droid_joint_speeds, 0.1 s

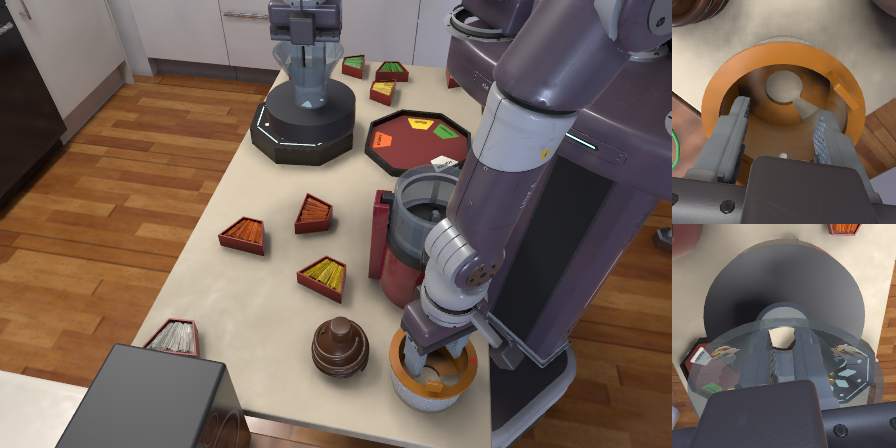R joints 13 4 26 114 0 37 -62, 360 -258 305, -1 0 -100, 76 -66 -1, 18. L joints -12 50 24 98 -1 9 -87, 412 113 75, 0 0 -100, -99 17 0, 54. Torso joints 782. Base. Camera 709 297 678, -40 -56 -72, -81 58 0

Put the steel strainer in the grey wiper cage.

[0.00, 0.00, 0.00, 0.00, 0.00, 0.00, 0.00, 0.77, 0.01, 0.09, 0.03, -0.05, 0.20, -0.09, -0.21, 0.18, 0.000, 0.000, 0.000, 0.00]
